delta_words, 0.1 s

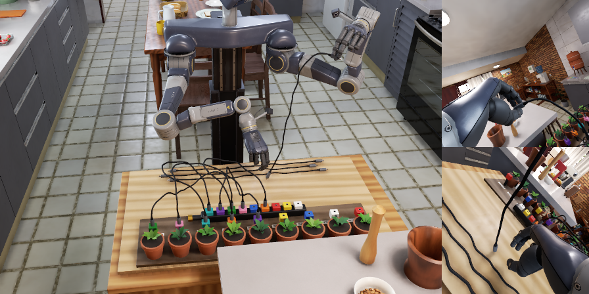R 134 1033 1390, 2 100 -2, 41 -3 -91, 26, tips 15 26 124, 23 67 125, 6 67 125, -10 40 66, -21 39 59. L 361 569 1344, -50 67 -55, 18 71 68, 7, tips 15 -35 124, 24 -57 126, 6 -58 125, -10 -43 56, -22 -42 51. Base. Camera 1125, -1 56 83, 100 2 0

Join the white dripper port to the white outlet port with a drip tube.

R right 17 down 19 near 1 tipaway 1 tipleft 1t500500500i500500500m500500500r500500500l500500500 L right 0 close 7t502484494i498509496m500508496r500501500l501500500
